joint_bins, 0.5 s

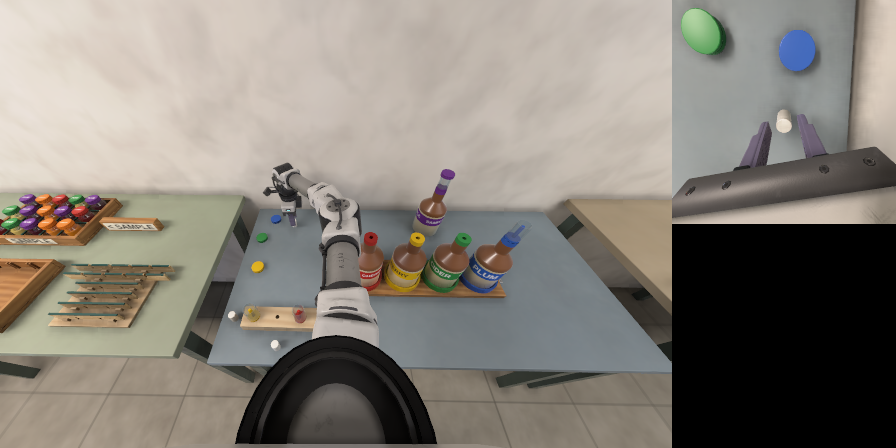R joints 7 80 -99 45 -90 77 -55, 892 179 782, 0 0 -100, 100 5 0, 37. Torso joints 674. Base. Head 0 48. Camera 249 0 1463, 67 0 -74, 0 -100 0

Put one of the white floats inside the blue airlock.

127 128 128 127 128 128 127 40 128 128 128 128 128 128
